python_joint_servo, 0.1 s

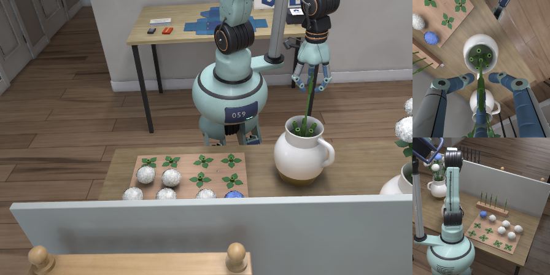R joints -16 1 113 -1 58 -75, 373 106 374, 2 2 -100, -1 100 2, 31, tips 0 -23 146, 21 12 147, -20 12 146. Torso joints 285. Base. Camera 1179 -424 930, -76 18 -63, 28 96 -6
arm.servo_j([-0.273, 0.011, 1.968, -0.024, 1.019, -1.300])
arm.gripper.move(0.031)
arm.move_thumb(0.000, -0.023, 0.146)
arm.move_index(0.021, 0.012, 0.147)
arm.move_middle(-0.020, 0.012, 0.146)
torso.move(0.285)
base.move(0.000, 0.000, 0.000)

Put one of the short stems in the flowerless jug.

arm.servo_j([-0.274, 0.004, 1.958, -0.024, 1.036, -1.300])
arm.move_index(0.021, 0.013, 0.146)
arm.move_middle(-0.021, 0.012, 0.146)
